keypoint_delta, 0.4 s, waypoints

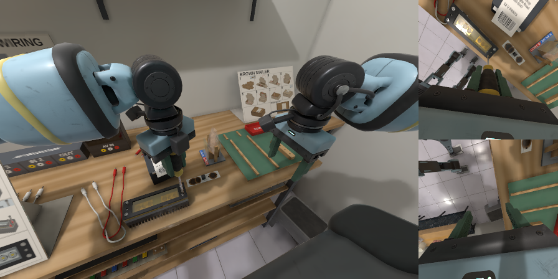R 195 281 243, 0 100 -1, -36 1 93, 75. L -84 277 232, 1 100 -1, 63 0 78, 29. Base. Head -21 39. Camera 472, 0 63 77, 100 0 0

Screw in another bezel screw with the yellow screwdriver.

R500501501500499498500499498 L502502499489500464510500541 B500500500
